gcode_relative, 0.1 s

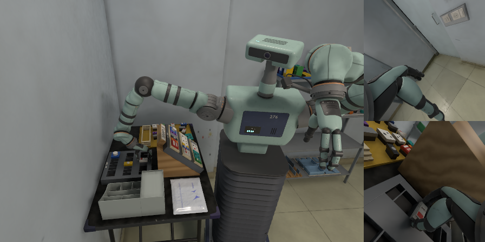R 57 -574 47, 1 0 -100, -23 97 0, 39, tips 13 12 105, 17 63 105, 4 63 105. L 534 -6 502, 0 0 -100, -100 0 0, 81, tips 13 10 103, 18 -89 104, 3 -90 105. Base. Camera 956 -258 783, -88 -10 -47, -12 99 1

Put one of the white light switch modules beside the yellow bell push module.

T1 G91 G1 X0.1 Y0.0 Z0.6 A0.0 B0.0 C0.0 S38.8
T1 M100 (thumb) 0.0 -5.7 0.5
T1 M100 (index) -0.2 3.7 0.6
T1 M100 (middle) -0.1 2.7 0.5
